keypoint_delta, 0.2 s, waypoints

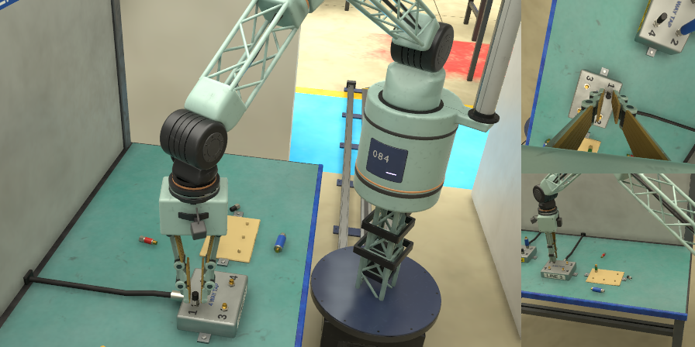R -89 809 855, 0 100 0, -100 0 -5, 20. Base. Camera 1771, 3 53 85, 100 -5 0

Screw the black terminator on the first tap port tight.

R499501500491499524511499475 B500500500
